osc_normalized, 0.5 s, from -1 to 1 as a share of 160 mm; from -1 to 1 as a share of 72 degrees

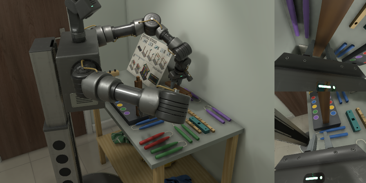R 320 -101 127, -23 74 -63, 95 30 0, 23. L 576 220 78, -9 33 -94, -96 -29 0, 35. Base. Camera 128 -1279 904, 12 87 -48, 99 -16 -4

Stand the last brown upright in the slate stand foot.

[0.000, 0.000, 0.000, 0.000, 0.000, 0.000, 0.58, -0.439, 0.046, 0.345, -0.409, -0.127, 0.002, 0.54, 0.000, 0.000, 0.000]
